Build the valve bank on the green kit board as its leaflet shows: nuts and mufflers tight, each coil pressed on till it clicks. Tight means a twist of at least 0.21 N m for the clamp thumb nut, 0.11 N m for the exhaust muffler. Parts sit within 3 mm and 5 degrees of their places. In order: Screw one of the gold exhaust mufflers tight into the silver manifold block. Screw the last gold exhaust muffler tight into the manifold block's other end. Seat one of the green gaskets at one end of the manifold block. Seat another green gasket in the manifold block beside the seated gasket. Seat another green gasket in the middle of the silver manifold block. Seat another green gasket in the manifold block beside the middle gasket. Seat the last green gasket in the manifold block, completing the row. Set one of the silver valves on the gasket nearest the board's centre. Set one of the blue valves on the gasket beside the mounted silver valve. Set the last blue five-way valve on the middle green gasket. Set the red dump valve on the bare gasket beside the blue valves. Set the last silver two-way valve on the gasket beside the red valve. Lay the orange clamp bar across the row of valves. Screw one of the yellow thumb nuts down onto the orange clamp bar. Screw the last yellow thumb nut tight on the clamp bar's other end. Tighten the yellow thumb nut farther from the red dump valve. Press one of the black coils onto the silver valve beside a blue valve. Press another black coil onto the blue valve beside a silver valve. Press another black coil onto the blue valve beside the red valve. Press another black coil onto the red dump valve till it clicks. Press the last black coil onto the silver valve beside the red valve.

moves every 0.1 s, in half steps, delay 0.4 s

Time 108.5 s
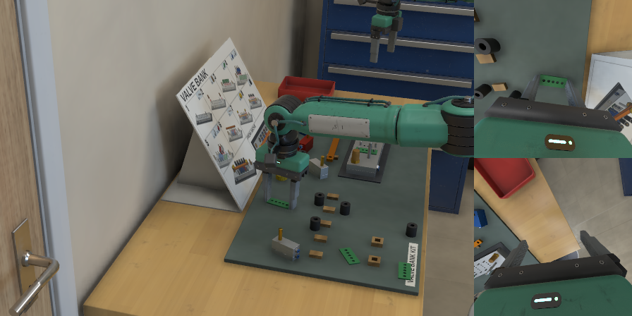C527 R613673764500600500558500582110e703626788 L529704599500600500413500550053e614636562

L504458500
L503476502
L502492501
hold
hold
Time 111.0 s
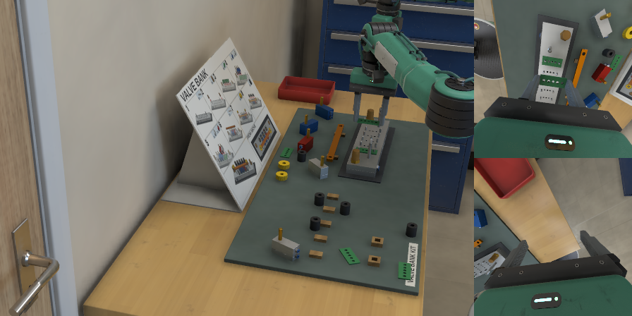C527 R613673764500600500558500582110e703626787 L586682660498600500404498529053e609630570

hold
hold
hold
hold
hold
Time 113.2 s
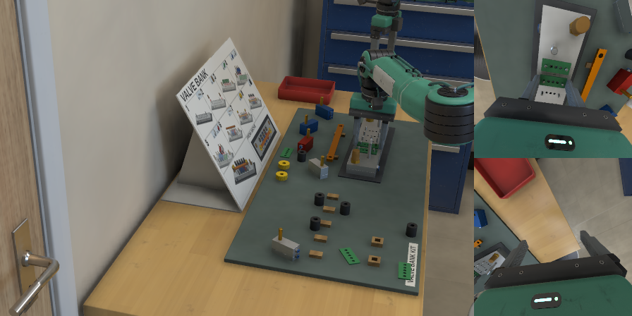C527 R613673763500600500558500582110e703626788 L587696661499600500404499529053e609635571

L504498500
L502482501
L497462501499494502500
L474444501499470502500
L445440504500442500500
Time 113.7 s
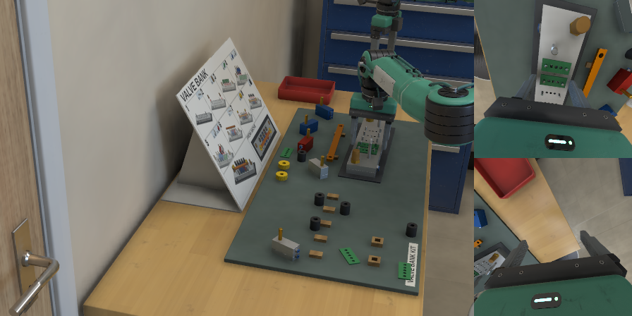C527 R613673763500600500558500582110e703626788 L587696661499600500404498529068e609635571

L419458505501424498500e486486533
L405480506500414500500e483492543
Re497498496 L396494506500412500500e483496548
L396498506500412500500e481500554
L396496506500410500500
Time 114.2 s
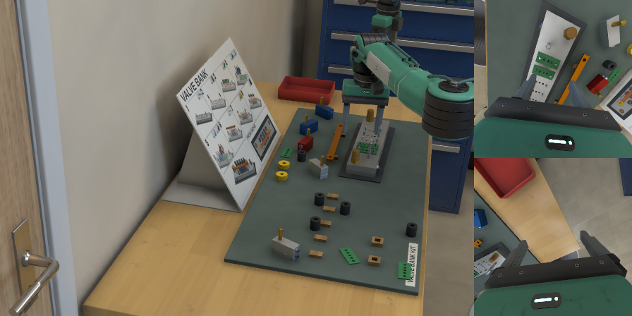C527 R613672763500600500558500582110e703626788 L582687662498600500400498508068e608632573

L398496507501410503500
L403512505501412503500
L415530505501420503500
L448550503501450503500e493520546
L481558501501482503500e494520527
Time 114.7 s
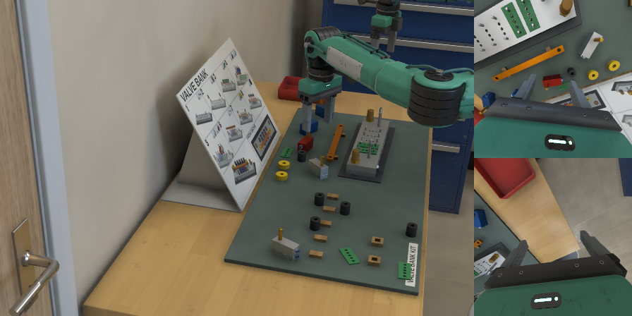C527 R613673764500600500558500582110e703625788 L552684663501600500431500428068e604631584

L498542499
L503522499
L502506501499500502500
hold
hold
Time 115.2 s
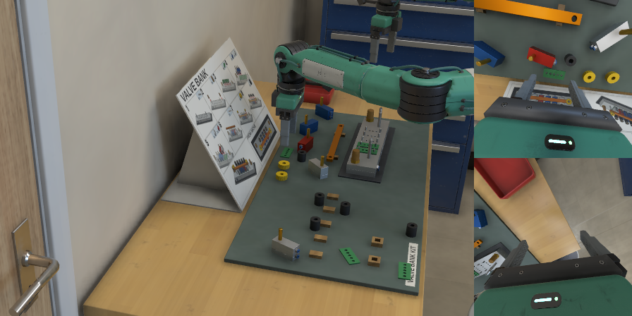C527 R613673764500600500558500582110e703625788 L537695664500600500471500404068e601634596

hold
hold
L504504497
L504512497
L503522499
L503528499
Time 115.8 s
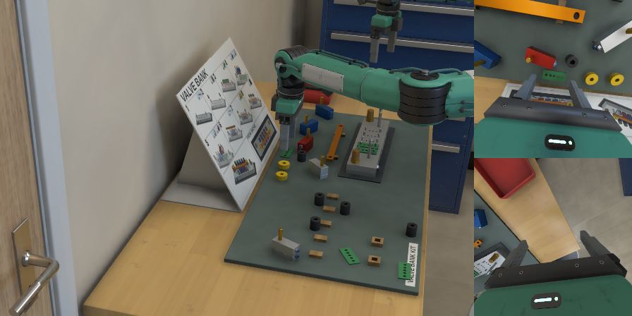C527 R613673764500600500558500582110e703625788 L536697664499600500471499404068e601636597

L503524499
L503516499
L504506500
L504502500
hold
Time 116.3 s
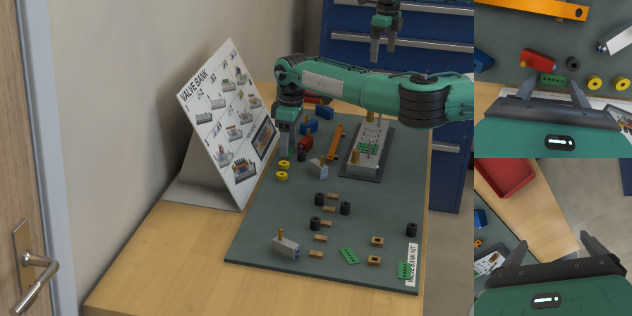C527 R613673764500600500558500582110e703625788 L536702663499600500471499404068e601638597

hold
L503502499500500500460
L503502499500500500460
L504502500500500500460
L503502502500500500490
L503498502500500500490
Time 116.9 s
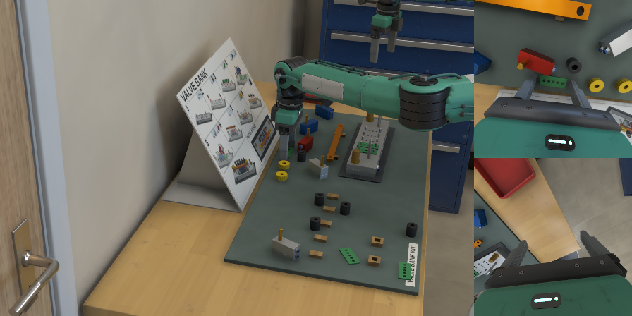C527 R613673764500600500558500582110e703625788 L536704663499600500471500404068e601639597

L503490499500500500490
L503474499
L503456499
L503458502
L503476502
hold
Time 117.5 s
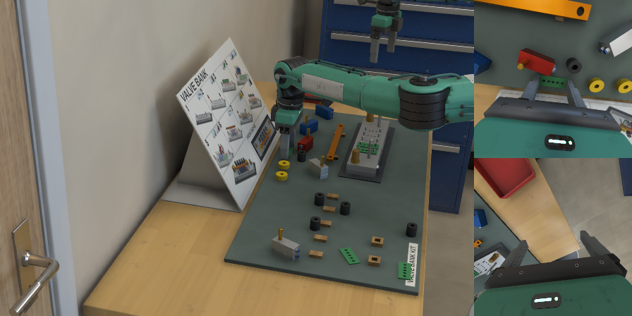C527 R613673764500600500558500582110e703625788 L536704663499600500471500404053e602639597

hold
hold
L503478499
L507458499500504500500
L530440503500528500500e502474488
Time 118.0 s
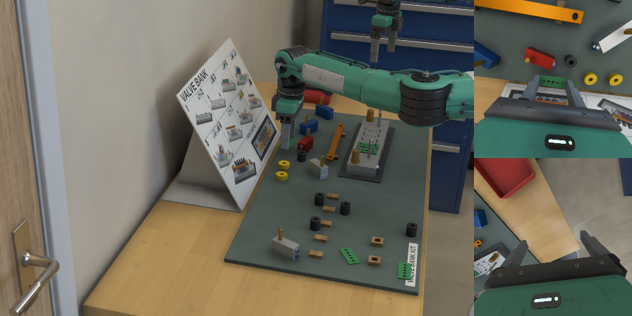C527 R613673764500600500558500582110e703625788 L536697663499600500471500404053e601636596

Re497508498 L559438505498556499500e504474472
L586456507497574501500e508484461
L603486509498584499500e510496457
L611498511498588499500
L613502511498590499500
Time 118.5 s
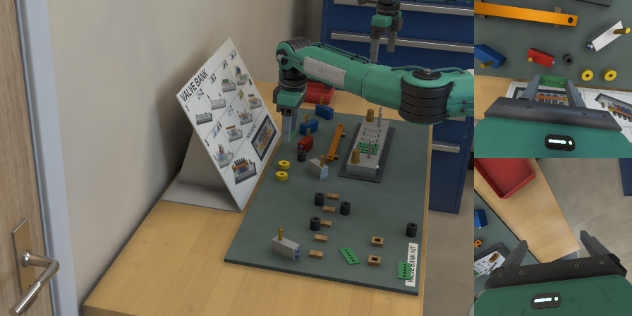C527 R613673764500600500558500582110e703625788 L539690664499600500463500407053e602633594

L613504511498590499500
L613506511498590499500
L611510511498588499500e505502482
L600514510500580500500e504500489
L567524508501552498500
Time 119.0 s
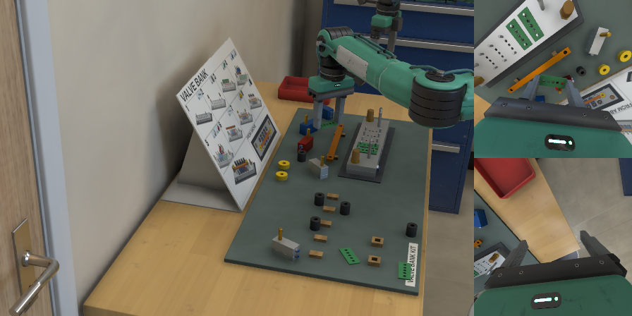C527 R613673763500600500558500582110e703626788 L561685666498600500414498450053e604631582

L535530503499524497500
L513524501
L503508502500502500500
L502500501
hold
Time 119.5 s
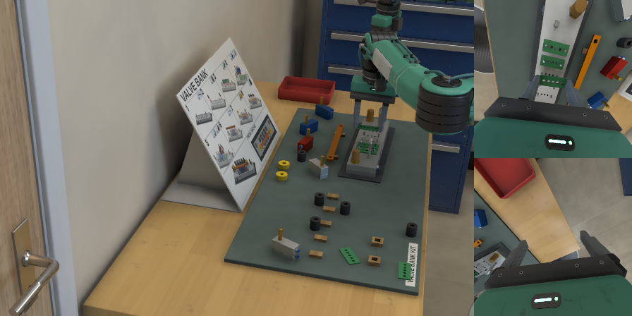C527 R613672764500600500558500582110e703626788 L589689669497600501403497526053e606632577

hold
hold
hold
hold
hold
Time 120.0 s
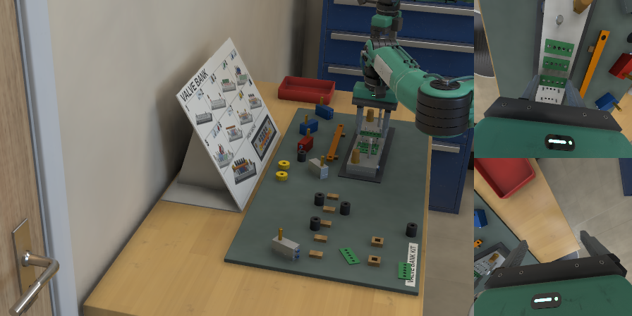C527 R613673764500600500558500582110e703626788 L590692669498600500404498529053e606633578

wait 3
L502500501
L502504501502500501500
L502506501
L502508501
L502514501
L504520500
L504514500
hold
hold
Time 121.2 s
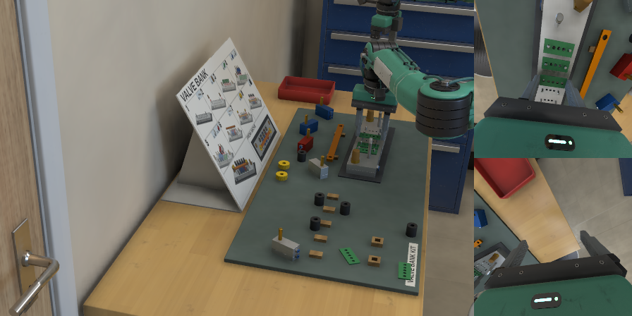C527 R613673763500600500558500582110e703626788 L590694669498600501404498529053e606634577

L502500501499500502515
hold
hold
hold
L504490500
L503472499
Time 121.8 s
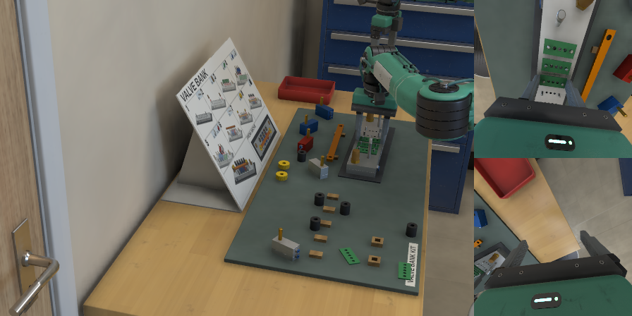C527 R613673763500600500558500582110e703626787 L590696669498600500404498529053e606635578

L499448486502504501500
L492428457500514500500
L484438422500522500500
L478470396500526500500
L474500378498528499500e550490406
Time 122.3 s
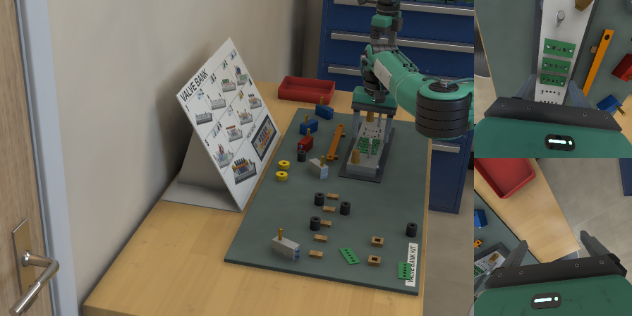C527 R613673763500600500558500582110e703626788 L590694669498600500404498529068e606635578

L472508374498530499500
L471506376500530500500
L473508375500530500500
L473508375498530499500
L472508374498530499500
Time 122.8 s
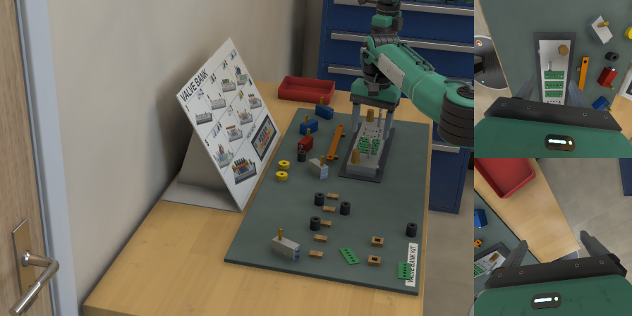C527 R613672763500600500558500582110e703626788 L585684648498600501412498547068e615630559

L471508376499530502500
L471506376499530502500
L472506374497530501500
L472506374498530499500
L472508377500530500500
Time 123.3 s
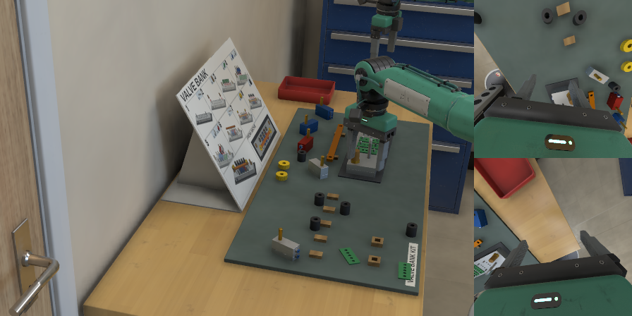C527 R613673763500600500558500582110e703626788 L577687614500600501428499570068e632630539

L471508376499530502500
L471506376499530502500
L472506377497530501500e516504488
L477514393497526501500
L483524424499520502500
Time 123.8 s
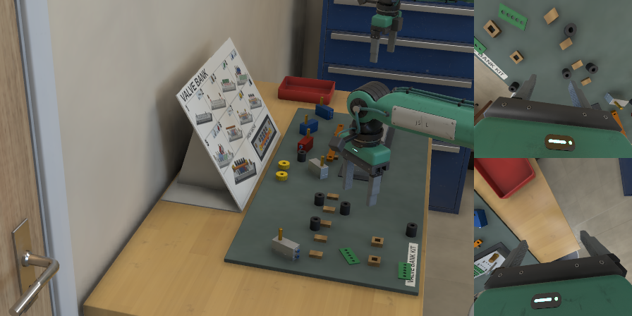C527 R613673763500600500558500582110e703626788 L569689580500600501450499587068e646628528

L490528456500512500500
L499522481
L502512497
hold
hold
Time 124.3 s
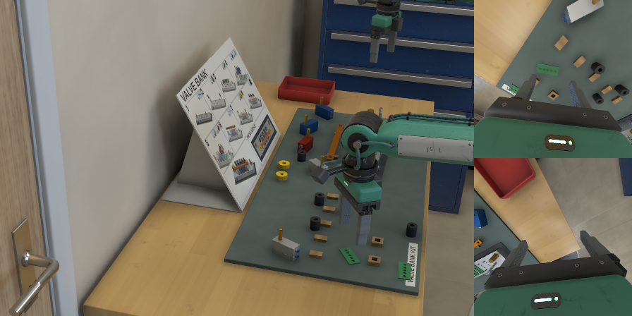C527 R613673763500600500558500582110e703626788 L562692553500600500471500596068e651628525

hold
L502498501
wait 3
L503502502
L503510502
L504522500499498502500
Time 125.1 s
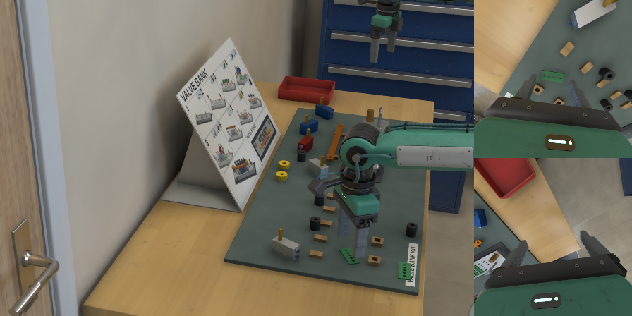C527 R613673763500600500558500582110e703626788 L561697549500600500474500597068e650628525

L504528500
L504524500
L502516501
L502506501
L502500501
hold
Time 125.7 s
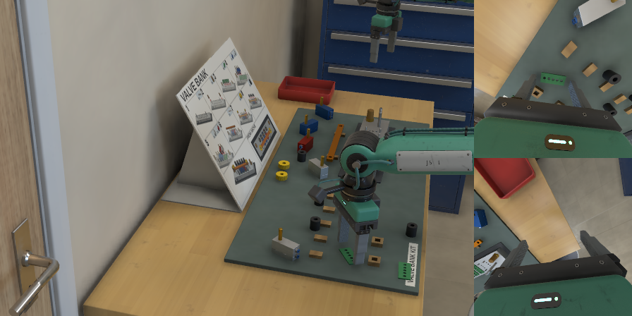C527 R613673763500600500558500582110e703626788 L562702549500600500473500596068e650628525

hold
L502500501500500500460
L502500501500500500460
L502500501500500500460
L502500501502500501490
L502496501500500500490
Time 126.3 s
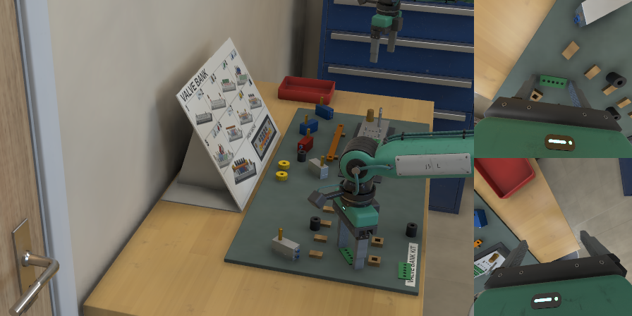C527 R613673764500600500558500582110e703626787 L562704549500600499473500596068e649628525

L503488502500500500490
L502474501
L503456499
L504458500
hold
hold
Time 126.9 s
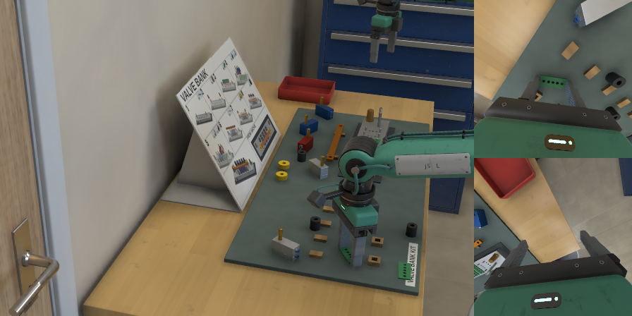C527 R613673763500600500558500582110e703626787 L562703549500600500473500596053e650628525

hold
hold
L505484512500498500500
L510472531500494500500
L519468568500484500500
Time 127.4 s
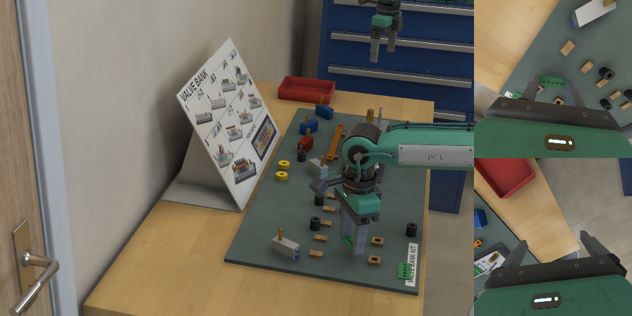C527 R613673764500600500558500582110e703626788 L562697549500600500473500596053e651628525

L528474602500476500500
L533476621500474500500
L535478627500472500500
L535478627502472501500
L534478624503472499500
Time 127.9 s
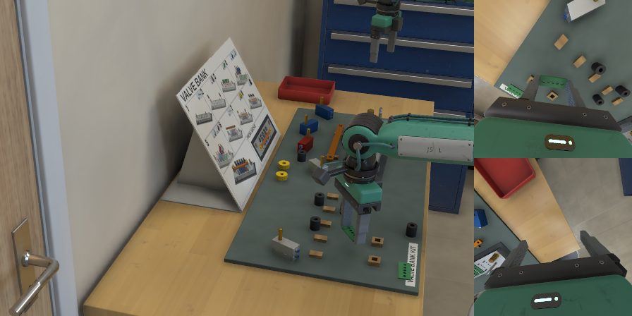C527 R613673763500600500558500582110e703626788 L563693556500600500468500595053e651628525

L533478626503472499500
L533478626501472498500e441506545
Re498498495 L533480626500472500500e437500552
L533478626500472500500
L535478625502472501500
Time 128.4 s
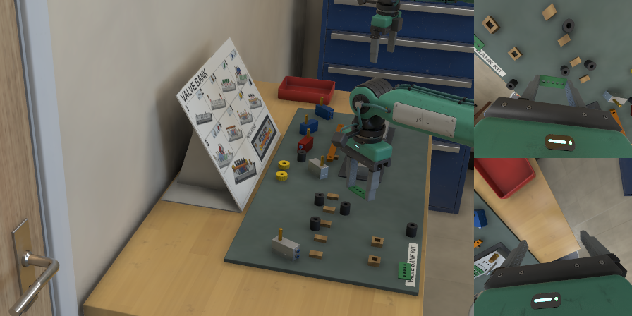C527 R613673764500600500558500582110e703626787 L571687589499600500445499583053e643629529

L535478625502472501500
L534478624500470500500
L533478626501472498500
L533480626502472501500e435478596
L534480624502472501500e440472599
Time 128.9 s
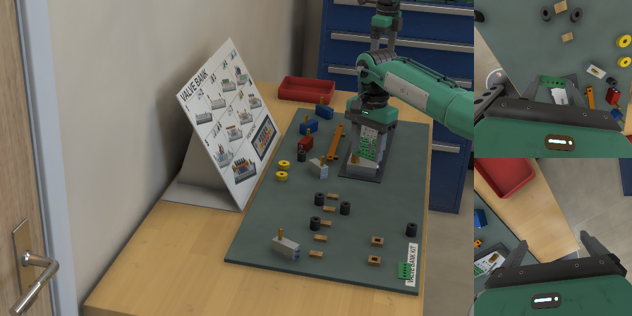C527 R613673764500600500558500582110e703626788 L579682623499600500425499567053e627630543

L532478623502472501500e448484609
L532492619500472500500e454496612
L523534591500478500500
L517576555502486501500
L509580521
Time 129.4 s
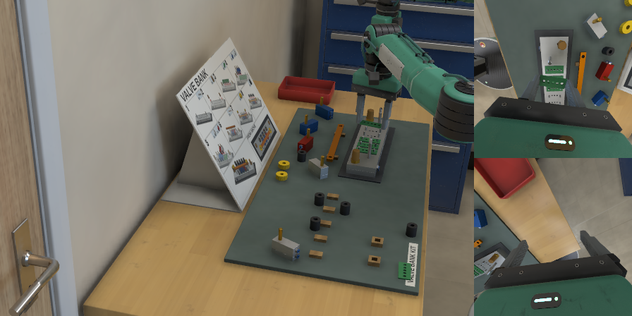C527 R613673763500600500558500582110e703626788 L586678653498600500412498547053e611629566

L504556505
L503528499
L503508499500500500500
hold
hold
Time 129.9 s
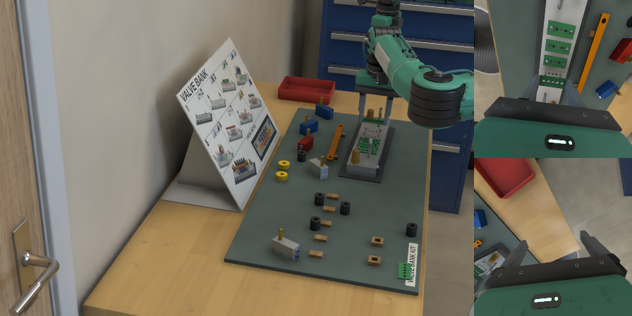C527 R613673764500600500558500582110e703626787 L592687677498600500404498529053e604633585

hold
hold
hold
hold
hold
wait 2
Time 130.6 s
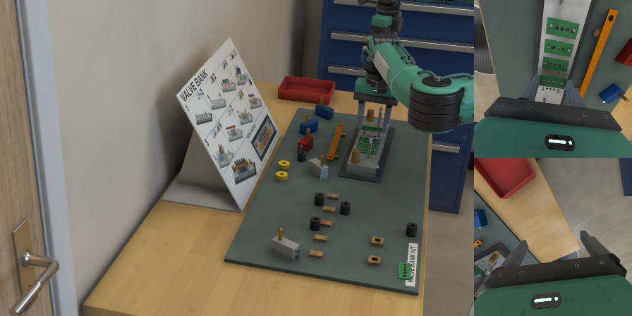C527 R613673763500600500558500582110e703626788 L592692677498600500404498529053e604634584

hold
L502502501
L503506502
L504508500
L503510499
L503516499
L503520499
L502512501
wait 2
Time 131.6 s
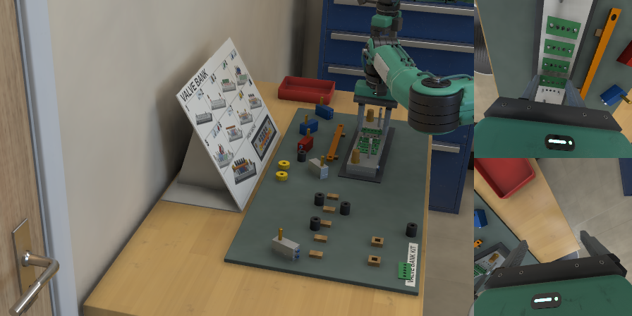C527 R613673764500600500558500582110e703626787 L592694677498600500404498529053e604635584

hold
L502502501502498501514
L502502501501498503513
hold
hold
L504494500
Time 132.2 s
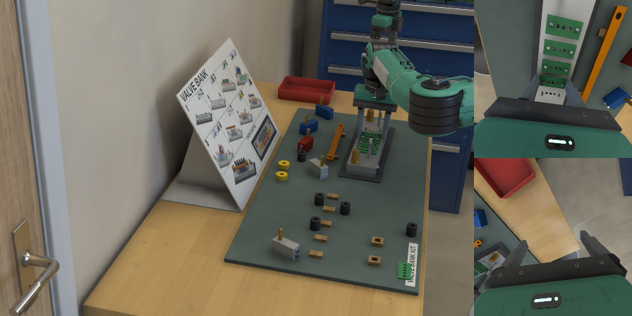C527 R613673763500600500558500582110e703626787 L592696677499600500404499529053e604636585

L504474500
L503440499502498501500e498474503
L501402498500492500500e497456501
L501400473500482500500
L500430431500470500500
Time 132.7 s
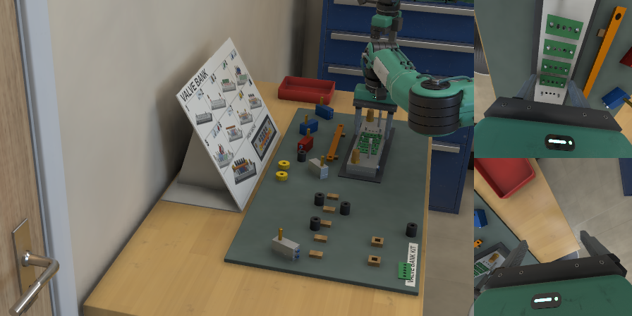C527 R613673763500600500558500582110e703626787 L592696677498600500404498529066e604636585

L497468395500462500500
L497498379500458500500
L498512377500458500500
L498518377499460497500
L498516377499460497500
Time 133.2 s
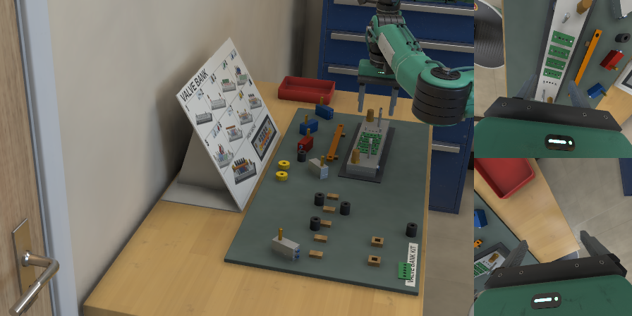C527 R613673764500600500558500582110e703626788 L592677670498600501401498516066e606628578

L499516375498458499500
L497516375500458500500
L496516376500460500500
L496516376500460500500
L498516377498460499500
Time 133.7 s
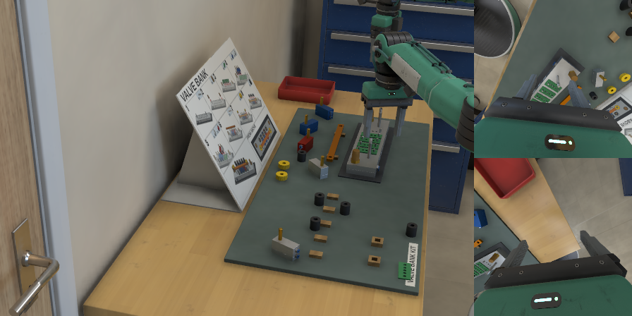C527 R613673764500600500558500582110e703626788 L590680637499600500402499478066e622630550

L498516377498458499500
L496514376500458500500e577496452
L496514376500460500500e576500458
L496516376500460500500
L496518376500460500500
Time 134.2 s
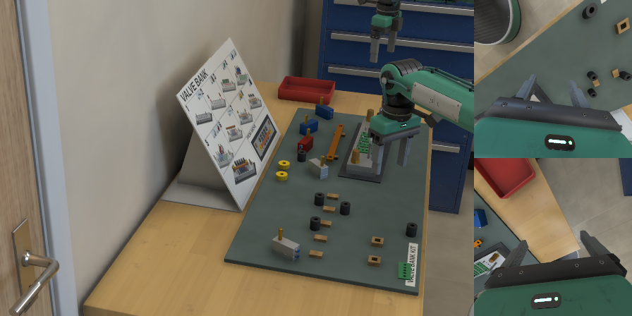C527 R613673763500600500558500582110e703626788 L589685604499600500417499444066e644629529

L496516376499460502500
L498514377499460502500e551498483
L498516377500460500500e545502486
L497516391500464500500e530502492
L498518414500470500500
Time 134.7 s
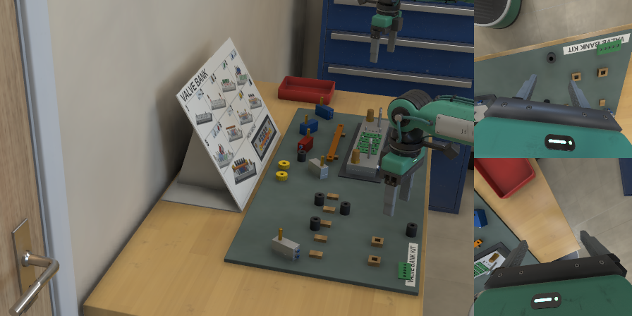C527 R613673763500600500558500582110e703626787 L588690570499600500444500417066e665627518

L499516444497480501500
L500514475497492501500
L503510495
hold
hold
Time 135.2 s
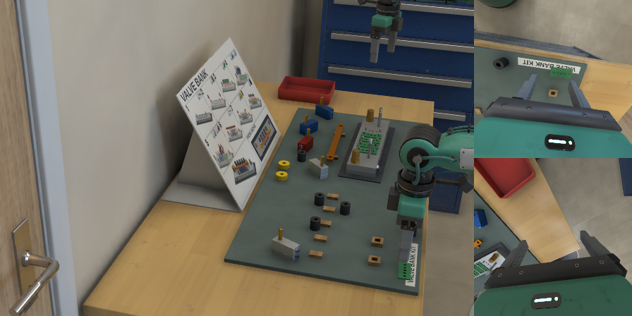C527 R613673763500600500558500582110e703626787 L587695541499600501475501403066e676627515

L502498501
hold
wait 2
L503502502
L503510502
L504522500
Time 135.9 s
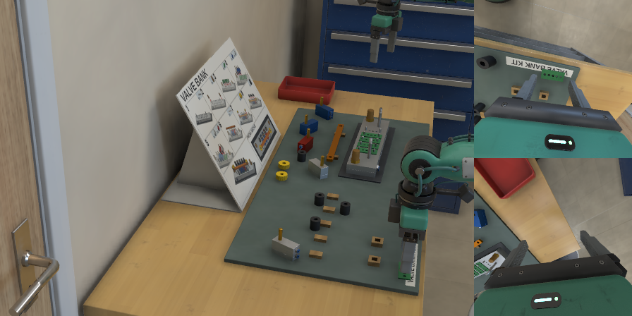C527 R613673763500600500558500582110e703626787 L587697537499600500478499402066e676626515

L503530499
L503524499
L502514501
L502506501
hold
hold
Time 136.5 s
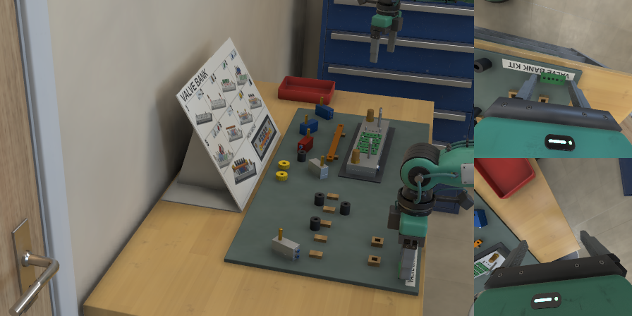C527 R613673763500600500558500582110e703626787 L587702537499600499478499402066e675626515

hold
L502500501500500500460
L502500501500500500460
L502502501502500501460
L503500499502500501490
L503496499500500500490
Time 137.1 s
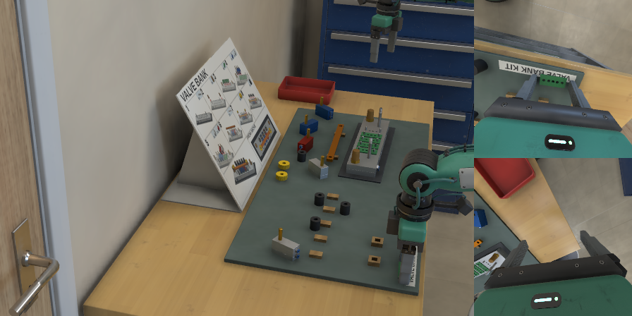C527 R613673764500600500558500582110e703626787 L587704537499600500478499402066e674626515

L503490499500500500490
L503474499
L503456499e505504498
L504458500e503504499
Le500502500
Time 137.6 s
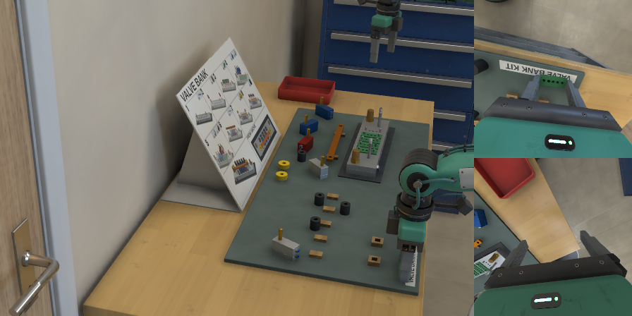C527 R613673764500600500558500582110e703626787 L587704537500600500478500402053e674626515

L502494501
hold
hold
L505486512500504500500
L504474530500510500500
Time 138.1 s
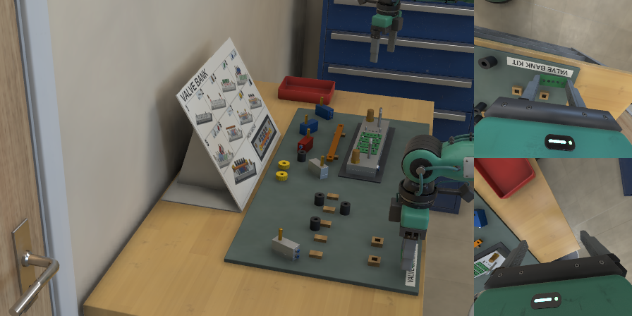C527 R613672764500600500558500582110e703626787 L587697537499600500478500402053e676626515

L507472566499520502500
L507476598499530502500
L511480616498536499500e454506513
L511482620499538497500e445510517
L510482622500540500500e441510520
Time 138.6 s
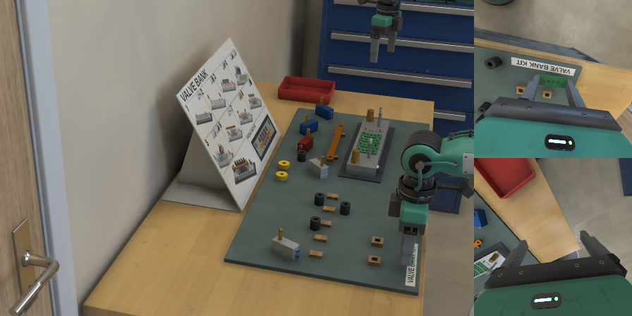C527 R613673763500600500558500582110e703626787 L587695539499600500476500403053e676626515

L510482622502540501500
L511480620500538500500
L511482620500538500500
L511482620500538500500
L511482620500538500500
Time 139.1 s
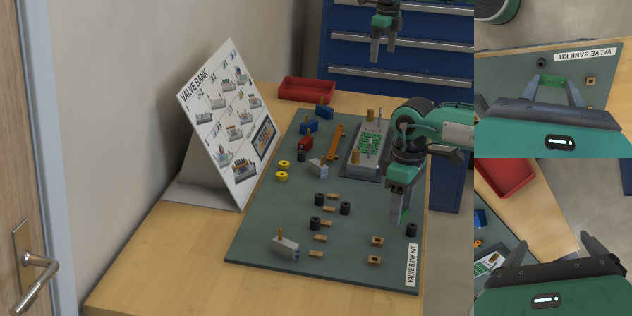C527 R613673764500600500558500582110e703626787 L588690566500600499449499414053e665627518

L509482619500540500500
L509482619500540500500
L509482619500538500500
L511482620500538500500
L511482620502538501500e416500588
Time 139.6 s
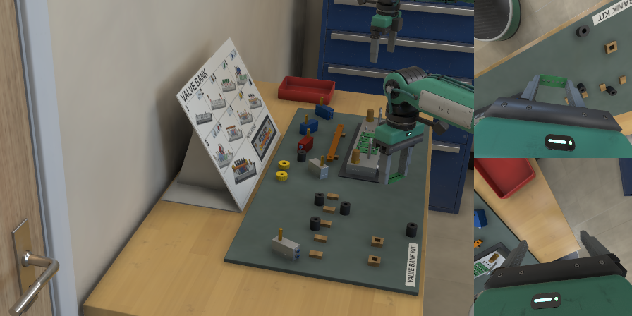C527 R613673763500600500558500582110e703626787 L590685602499600499420498440053e646628528

L510480622502538501500e421498596
L509480619500538500500e426496600
L511482620499538502500e435498604
L511482620501538503500e441496609
L509482619502538501500e448496613
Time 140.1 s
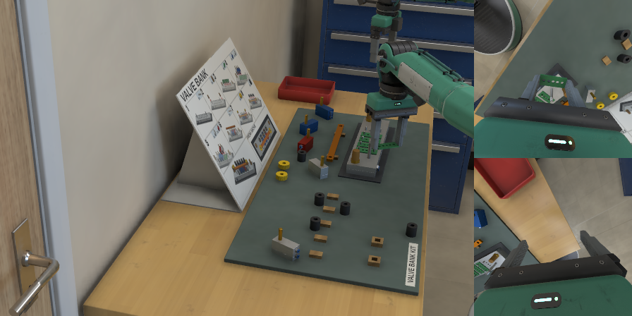C527 R613673764500600500558500582110e703626788 L592682631499600499405498469053e624630547

L509486619502538501500e457498614
L509500615502538501500e465500611
L509540583500528500500
L506576547500516500500
L503578515502508501500
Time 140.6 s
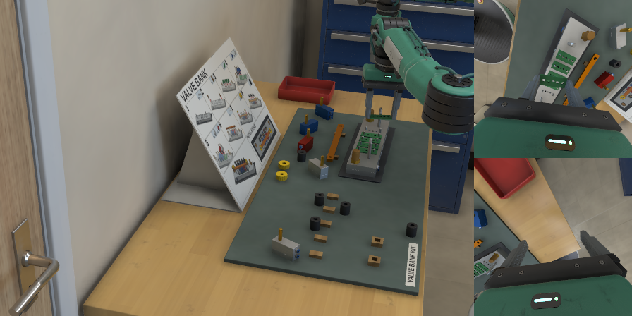C527 R613673764500600500558500582110e703626788 L593677666498600499400498508053e607628575

L502554501
L503526499
hold
hold
L503498499
